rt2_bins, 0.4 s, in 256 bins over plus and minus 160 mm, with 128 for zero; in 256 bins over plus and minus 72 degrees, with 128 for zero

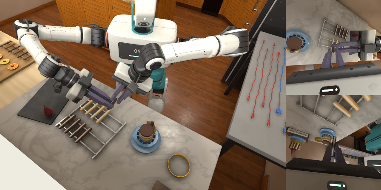R 418 -71 1046, 0 77 -64, -100 0 0, 14. L 420 -44 1088, 0 -47 -88, 0 -88 47, 17. Base. Camera 812 98 1618, -63 -6 -77, -15 99 5

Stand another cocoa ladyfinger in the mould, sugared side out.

0 128 128 128 128 128 128 235 128 127 126 128 128 128 242 128 128 128
